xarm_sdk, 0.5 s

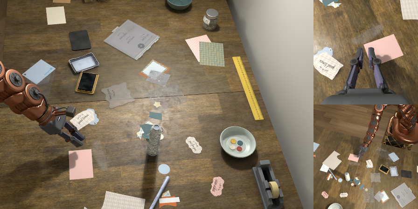R 518 -390 51, 64 -25 -73, -32 -95 4, 12. Camera 553 -1121 1234, 16 58 -80, 98 -15 9
arm.set_servo_cartesian([517.5, -389.6, 51.5, 176.7, -42.9, -16.3])
arm.set_gripper_position(107)

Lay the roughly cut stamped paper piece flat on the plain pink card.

arm.set_servo_cartesian([515.3, -372.1, 52.0, 177.2, -42.4, 5.8])
